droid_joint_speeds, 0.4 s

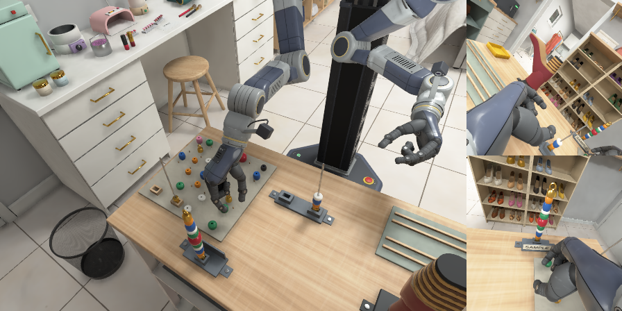R joints -31 46 28 59 -24 -60 39, 681 -38 82, 15 33 -93, 91 -41 0, 19, tips 15 23 124, 15 70 125, 6 43 74, -10 40 66, -21 39 59. L joints 87 -39 -34 120 62 -58 -5, 445 235 172, 78 -60 -18, -61 -79 0, 21, tips 15 -21 125, 15 -72 125, 6 -44 74, -10 -40 66, -22 -39 60. Torso joints 556. Base. Camera 992 237 652, -55 -45 -71, -55 83 -9

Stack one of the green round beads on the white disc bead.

[0.32, 0.20, 0.02, -0.49, 0.09, 0.30, -0.19, 0.78, 0.001, -0.004, 0.002, 0.000, 0.004, 0.000, 0.000, 0.000, 0.000, 0.000, 0.000, 0.000, 0.000, 0.000, 0.000, 0.00, 0.00, 0.00, 0.00, 0.00, 0.00, 0.00, 0.78, 0.000, 0.000, 0.000, 0.000, 0.000, 0.000, 0.000, 0.000, 0.000, 0.000, 0.000, 0.000, 0.000, 0.000, 0.000, 0.000, 0.000, 0.000, 0.000]
